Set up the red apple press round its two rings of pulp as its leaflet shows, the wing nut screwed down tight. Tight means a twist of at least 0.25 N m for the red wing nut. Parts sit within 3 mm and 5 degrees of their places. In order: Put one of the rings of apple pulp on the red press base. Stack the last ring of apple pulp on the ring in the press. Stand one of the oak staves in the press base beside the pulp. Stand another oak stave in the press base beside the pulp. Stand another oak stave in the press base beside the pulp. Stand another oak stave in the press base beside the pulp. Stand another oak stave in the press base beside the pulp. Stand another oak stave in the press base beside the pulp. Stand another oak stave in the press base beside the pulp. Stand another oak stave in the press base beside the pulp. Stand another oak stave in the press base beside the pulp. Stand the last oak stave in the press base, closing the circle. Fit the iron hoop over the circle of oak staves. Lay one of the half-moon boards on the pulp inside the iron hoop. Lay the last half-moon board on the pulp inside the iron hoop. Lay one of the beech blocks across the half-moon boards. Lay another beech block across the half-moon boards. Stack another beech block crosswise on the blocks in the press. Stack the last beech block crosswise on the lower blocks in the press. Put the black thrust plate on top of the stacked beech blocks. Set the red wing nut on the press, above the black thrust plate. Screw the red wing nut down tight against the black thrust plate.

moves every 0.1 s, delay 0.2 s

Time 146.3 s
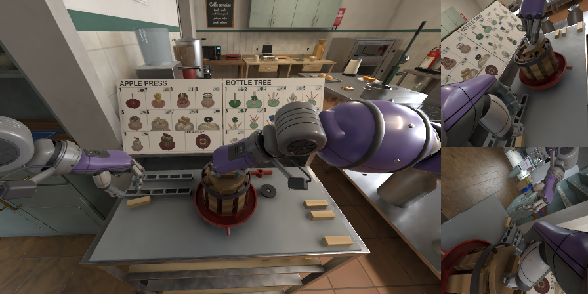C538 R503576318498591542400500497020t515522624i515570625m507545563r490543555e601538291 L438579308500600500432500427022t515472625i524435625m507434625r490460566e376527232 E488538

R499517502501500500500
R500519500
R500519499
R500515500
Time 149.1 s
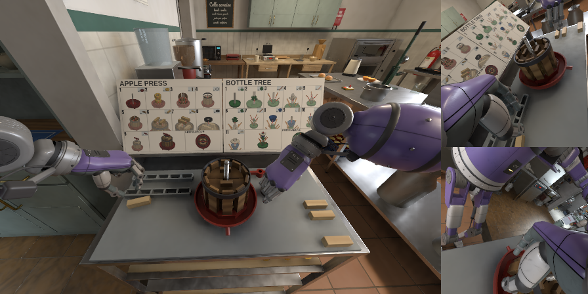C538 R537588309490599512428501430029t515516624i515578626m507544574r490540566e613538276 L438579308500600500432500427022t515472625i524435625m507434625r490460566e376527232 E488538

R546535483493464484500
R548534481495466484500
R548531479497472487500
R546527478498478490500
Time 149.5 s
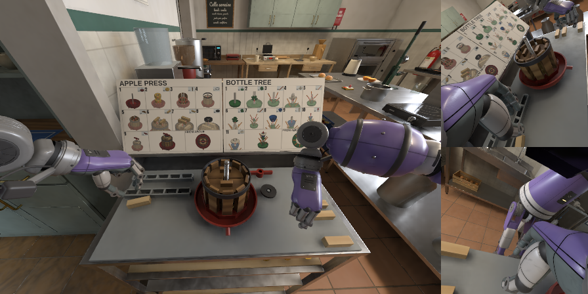C538 R558602302507600499475501403030t515516624i515578626m507544574r490540566e610541280 L438579308500600500432500427022t515472625i524435625m507434625r490460566e376527232 E488538

R536520482499486493500
R525513487500493496500
R514507493500497498500
R506504497
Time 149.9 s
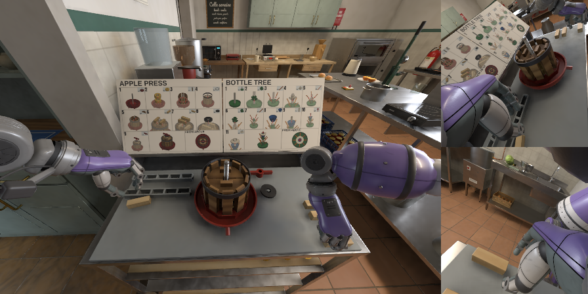C538 R576612294520598500503500400029t515516624i515578626m507544574r490540566e613543275 L438579308500600500432500427022t515472625i524435625m507434625r490460566e376527232 E488538

R502501499500499499500
hold
R500500500
hold
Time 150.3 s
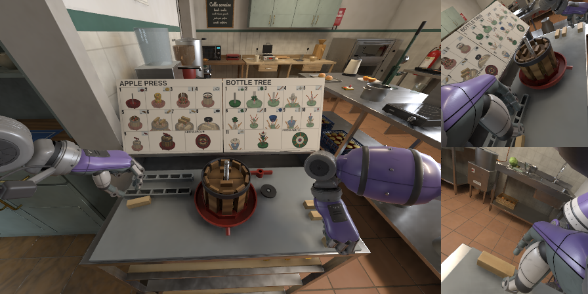C538 R578614293521598501505500400029t515516624i515578626m507544574r490540566e614542273 L438579308500600500432500427022t515472625i524435625m507434625r490460566e376527232 E488538

Rt500502500i501497500
R500505500500501500500t500505500i501494500
R500511500500502500500t500505500i500494500
R500513500t500501500i500498500
R500511500t500506499i500494499m500500499
R500507500t500500499i500499500m499500500
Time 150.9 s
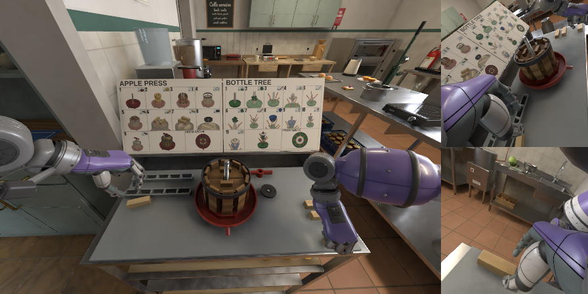C538 R578616293521598501504500400023t515520625i515573626m507544574r490540566e614543274 L438579308500600500432500427022t515472625i524435625m507434625r490460566e376527232 E488538

Rt500505499i500494499m500500499
Rt500499500i500502500m500500501
Rt500500501
Ri500500501
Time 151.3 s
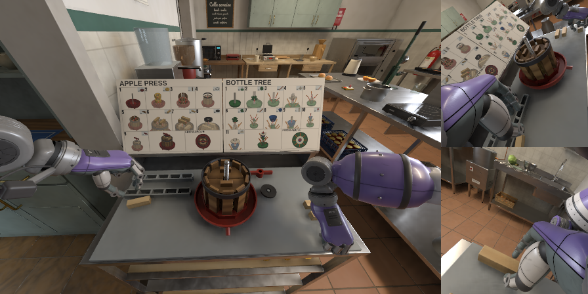C538 R578619293521598500503500400019t515522624i515570625m506543574r490540566e613544274 L438579308500600500432500427022t515472625i524435625m507434625r490460566e376527232 E488538

R499501500t500505500i500492500
R499501500501501501500t500511500i500488500
R500501500t500512500i500491500
R501500500500500500500t500510500i501494500
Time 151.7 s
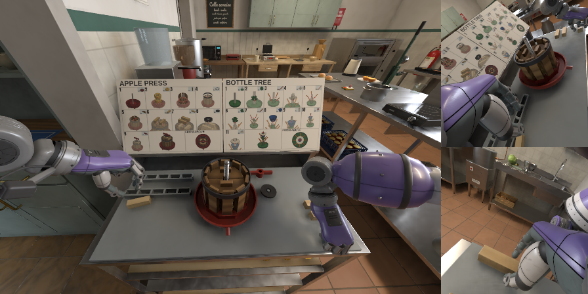C538 R578619293521598501503500400018t515523624i515568626m507543575r490540566e613544274 L438579308500600500432500427022t515472625i524435625m507434625r490460566e376527232 E488538

Rt500503499i501495498m500500499
Rt501507497i502488496m500500497r500500498
Rt502513495i503482493r500500497
Rt502515495i503484495m500500497
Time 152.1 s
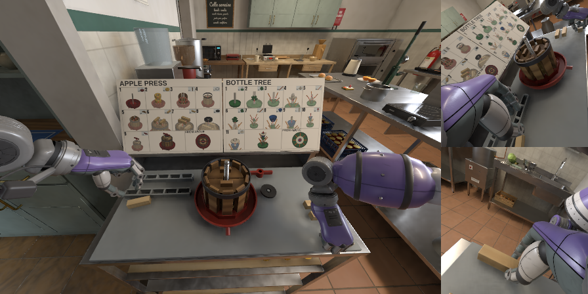C538 R578619293520598501503501400008t515530625i515563626m507544574r490540566e613544274 L438579308500600500432500427022t515472625i524435625m507434625r490460566e376527232 E488538

Rt502517495i503484495m500500497r500500497
Ri502484495m500500497r500500497
R500492500m500500497
R499482500m500500497r500500497
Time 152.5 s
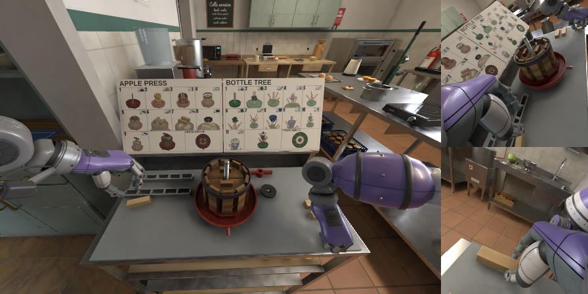C538 R578619293520598501503501400008t515529624i517561626m507544571r490540563e613544274 L438579308500600500432500427022t515472625i524435625m507434625r490460566e376527232 E488538

R497478500500501500500
R493479501500503500500m500500497r500501497
R481474504500509501500e498494505
R468468506500515502500i502484494m500500497r500501498e494493512
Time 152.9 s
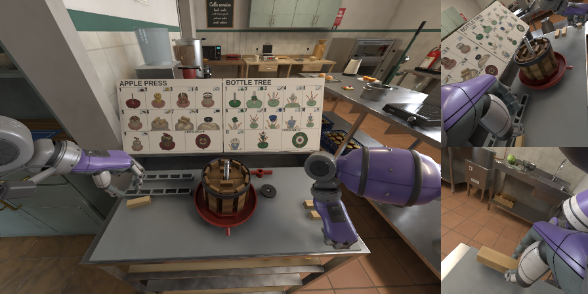C538 R578613293520598501502501400008t515529624i516561626m507544567r490541559e614542273 L438579308500600500432500427022t515472625i524435625m507434625r490460566e376527232 E488538

R460466508500518502500e491494516
R454465510500520502500
R452465511500521502500m500501499r500501499
R451466513500521503500
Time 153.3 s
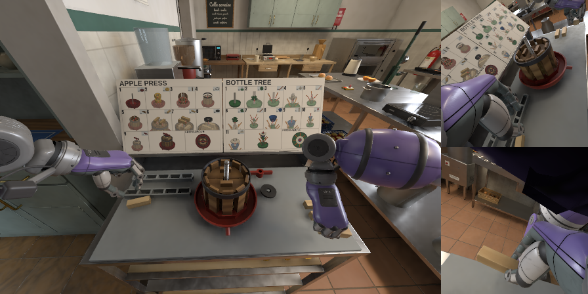C538 R565600295518598498483501401008t515529624i515561626m507544564r490542556e612540277 L438579308500600500432500427022t515472625i524435625m507434625r490460566e376527232 E488538

R451467514500521503500
R450468516501522503500
R450470517501522503500e480490522
R450472518501521502500
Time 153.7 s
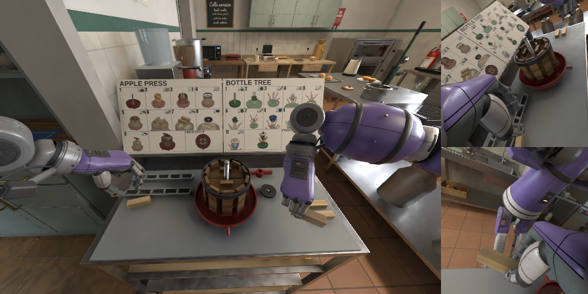C538 R544586300514599493454501411009t515529624i515560626m507545563r490543556e605539286 L438579308500600500432500427022t515472625i524435625m507434625r490460566e376527232 E488538

R450473521502522502500
R450475523502522503500
R449478527502523503500
R450482530503524502500e473488518
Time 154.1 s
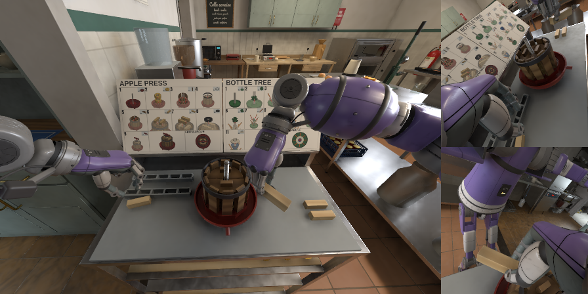C538 R523573308509599492428501430009t515529624i515560626m507545563r490543556e596534296 L438579308500600500432500427022t515472625i524435625m507434625r490460566e376527232 E488538

R457490532503524502500e477489514
R464498533503524502500
R477509531503523501500
R487517528503522501500
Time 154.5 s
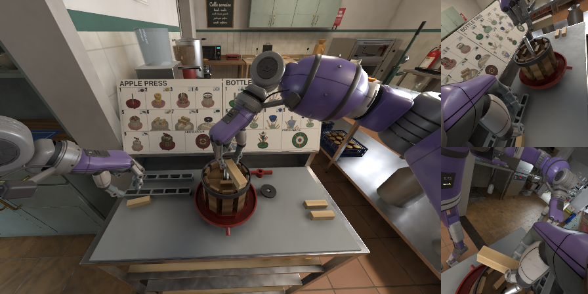C538 R501565320503600492409500459009t515529624i515560626m507545563r490543556e584530304 L438579308500600500432500427022t515472625i524435625m507434625r490460566e376527232 E488538

R495521522503518501500
R501520516503514501500
R502514509502508501500
R501506503501503500500
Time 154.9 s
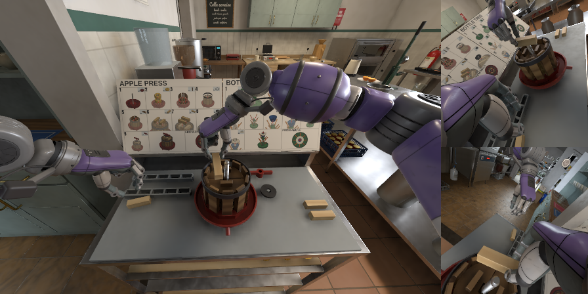C538 R494570331501600494401500489009t515529624i515560626m507545563r490543556e582531305 L438579308500600500432500427022t515472625i524435625m507434625r490460566e376527232 E488538

R501502501
hold
hold
R500500500
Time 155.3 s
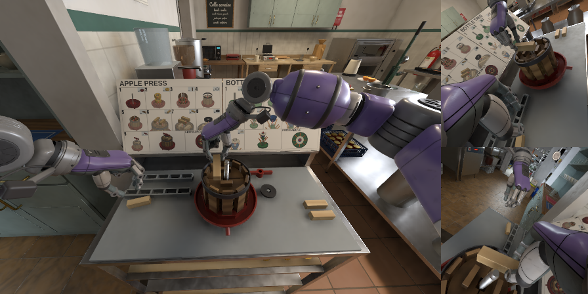C538 R495574334500600496400500497009t515529624i515560626m507545563r490543556e583533305 L438579308500600500432500427022t515472625i524435625m507434625r490460566e376527232 E488538

hold
R499502501498501499500
R497505501496501498500
R497512501496501499500
R499519500e498505501
R501519500
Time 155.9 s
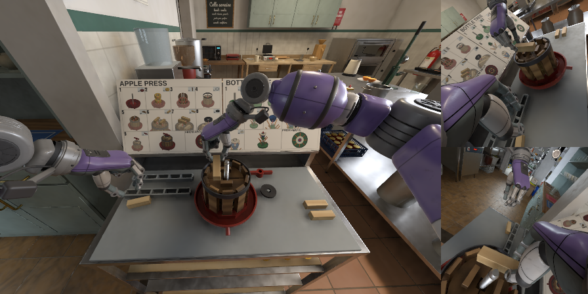C538 R494575334501600493400501498009t515529624i515560626m507545563r490543556e582533305 L438579308500600500432500427022t515472625i524435625m507434625r490460566e376527232 E488538

R501513500
R500508500
hold
R500501500
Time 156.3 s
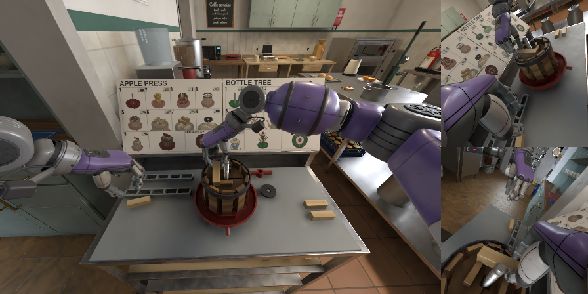C538 R494582334501600492400501498009t515529624i515560626m507545563r490543556e581536305 L438579308500600500432500427022t515472625i524435625m507434625r490460566e376527232 E488538

hold
R500500500
hold
Rt502514496i502487495
Rt501506499i501494499
R500499500t500499500i500501500
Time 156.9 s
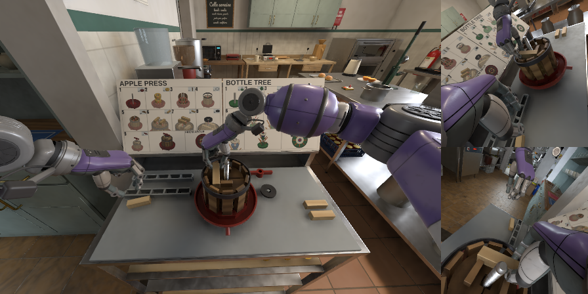C538 R494583334501600492400501498009t515529624i515560626m507545563r490543556e581536305 L438579308500600500432500427022t515472625i524435625m507434625r490460566e376527232 E488538

Ri500501500
Rt500498500i500501500
Rt500498500i500502500
R500499500t500496500i500505500m500500501r500500501
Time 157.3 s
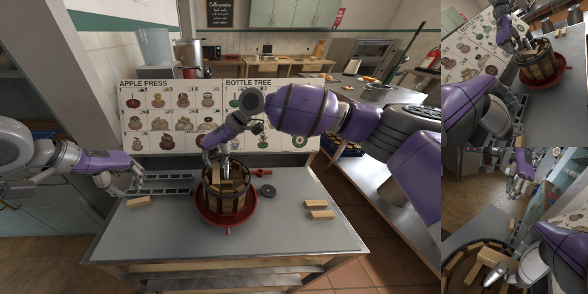C538 R494583334501600492400501498012t515527625i515563626m507545563r490543556e581536305 L438579308500600500432500427022t515472625i524435625m507434625r490460566e376527232 E488538

R500494500t500496500i500506500m500501504r500498505
R501488500t500498500m500500505r500499505
R510485502t500501500m499499508r500499505
R521485504501500500500r500499506
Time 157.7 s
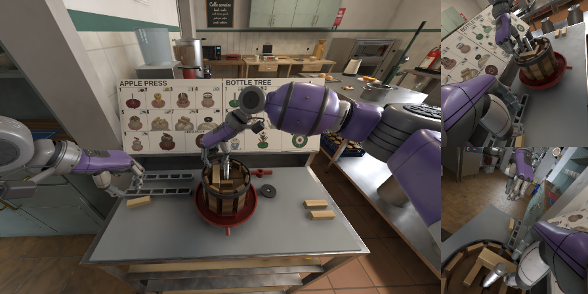C538 R494581334501600492400501498018t515524625i515568626m507545565r490541558e581536305 L438579308500600500432500427022t515472625i524435625m507434625r490460566e376527232 E488538

R537489503t500501500m500500502
R552495501502499500500m500500502e535497477
R558504498m500500502e539500471
R559510494501499500500m500499503r500500501e537504468
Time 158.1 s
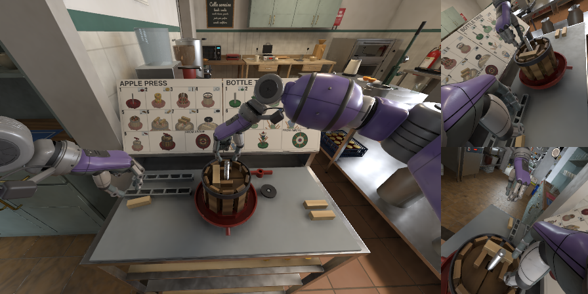C538 R506576335501600493400501498017t515525625i515569626m506544571r490540565e588534302 L438579308500600500432500427022t515472625i524435625m507434625r490460566e376527232 E488538

R557517490m500500502e535506465
R556521488501500500500e532504463
R556527486
R554527484501499500500
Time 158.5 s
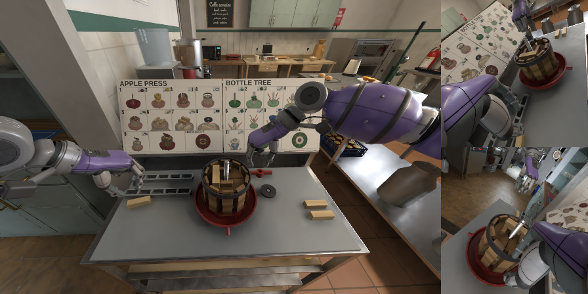C538 R531581333500600496400500497017t515525625i515569626m506543574r490540566e604535288 L438579308500600500432500427022t515472625i524435625m507434625r490460566e376527232 E488538

R551529483
R550531482
R550533481500500499500
R548533481501500500500
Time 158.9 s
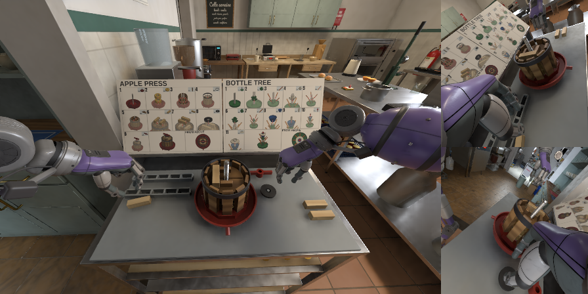C538 R555594326500600497400500496017t515525625i515569626m506544574r490540566e615536272 L438579308500600500432500427022t515472625i524435625m507434625r490460566e376527232 E488538

R546533480
R544532480501499500500
R535525485
R525517489501500499500
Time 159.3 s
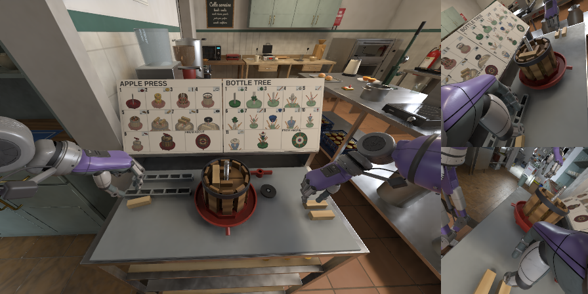C538 R575608317500600498400500496017t515525625i515569626m506544574r490540566e621535259 L438579308500600500432500427022t515472625i524435625m507434625r490460566e376527232 E488538

R513509494501500499500
R504503498
hold
hold
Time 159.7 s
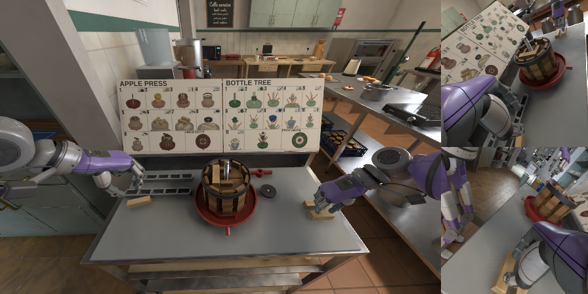C538 R585614313500600500400500496017t515525625i515569626m506544574r490540566e622534255 L438579308500600500432500427022t515472625i524435625m507434625r490460566e376527232 E488538

hold
R500501500t500494500i500506499
Rt500488500i500511499
R500501500t500484500i500516500
R499506500t500482500i500517500
R499511500500500501500t500482500i500518500
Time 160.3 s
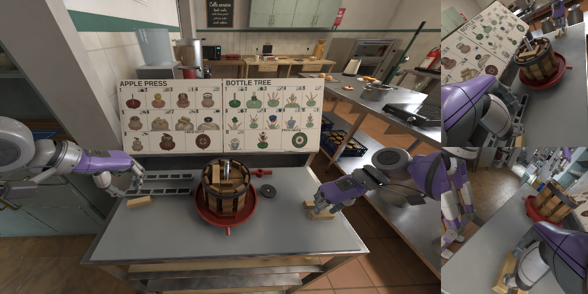C538 R585615313501600500400501496024t515520625i516574625m506544574r490540566e622534255 L438579308500600500432500427022t515472625i524435625m507434625r490460566e376527232 E488538

R499513500t500486500i500513500
R500512500t500491500
R500507500t500497500
hold
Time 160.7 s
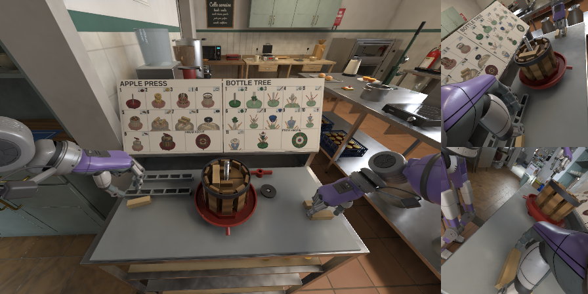C538 R584619313500600500400500496057t515498625i515596626m506544574r490540566e622535256 L438579308500600500432500427022t515472625i524435625m507434625r490460566e376527233 E488538

hold
hold
R500500501500501500500t500504500i500495500
R500501501t500509500i500490500
Rt500510500i500490500
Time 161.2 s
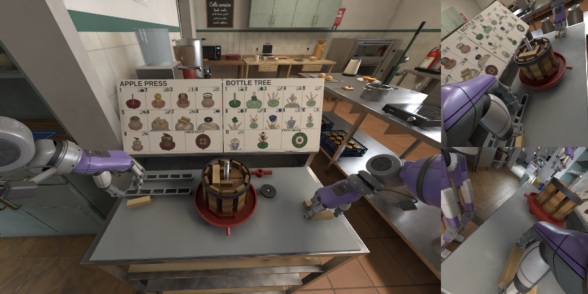C538 R584620313500600500400500496061t515495625i515598626m506544574r490540566e622536257 L438579308500600500432500427022t515472625i524435625m507434625r490460566e376527233 E488538

Rt500509499i500491499
Rt500501500i500499500
Rt500509501i500490501m500500498r500500498
Rt501518501i501482501m500500497r500500497
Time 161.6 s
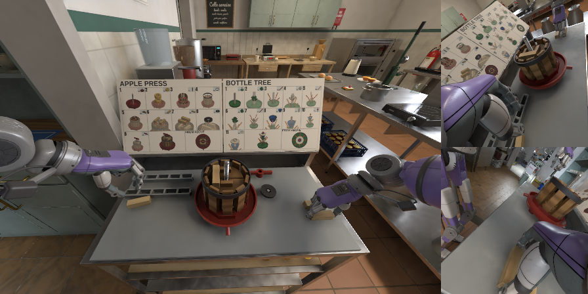C538 R584621313500600500400500496050t515502625i515590626m506544574r490540566e621536257 L438579308500600500432500427022t515472625i524435625m507434625r490460566e376527232 E488538

Rt501521500i501479499m500500497
Rt501522499i501479498m500500497r500500497
R500498500m500500497r500500497
R500490500i501480499m500500497
